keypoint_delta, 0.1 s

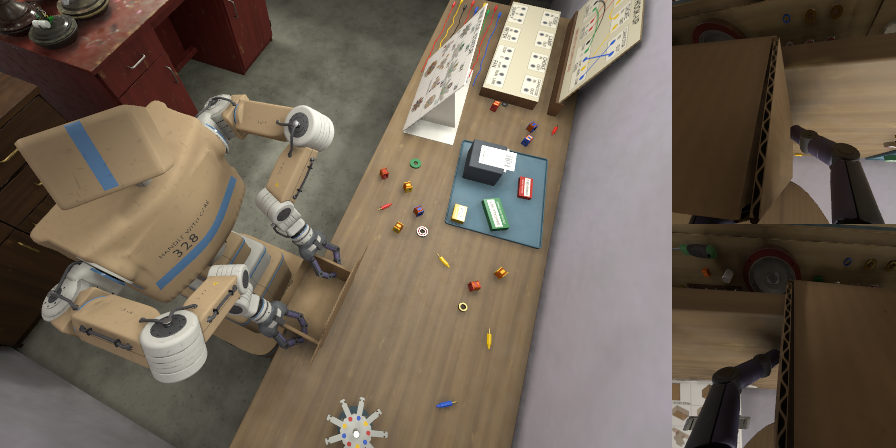R -122 966 123, 58 76 -28, 41 2 91, 3, tips 0 -10 144, 0 9 145. L -27 949 308, 56 72 -41, 52 8 85, 10, tips 0 13 144, 0 -13 144. Base. Camera 1785, -2 90 44, 100 3 0

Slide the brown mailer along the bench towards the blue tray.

R499507500504498503500498495t500519489i500472483 L500500501495499490506500507t500491496i500520490 B500500500
